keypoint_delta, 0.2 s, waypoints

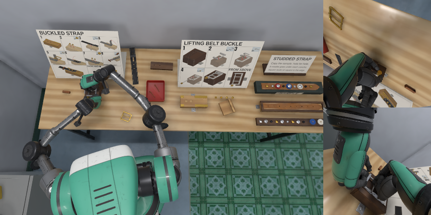R -408 1087 419, -25 97 -6, -95 -25 -19, 0, tips 20 42 81, 19 40 122, 6 43 74, -10 40 66, -22 38 60. L -410 1098 376, -59 51 62, -65 -76 0, 8, tips 15 -31 124, 16 -64 125, 7 -44 66, -10 -41 58, -22 -40 53. Base. Camera 1149, 1 96 28, 100 -1 0

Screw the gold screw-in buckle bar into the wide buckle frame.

R500502504499500500499500500t501502500i498499499m500500500r500499500l500500500 L499501501497496501504505501t500505500i500497500m500502504r500500504l501501503 B500500500
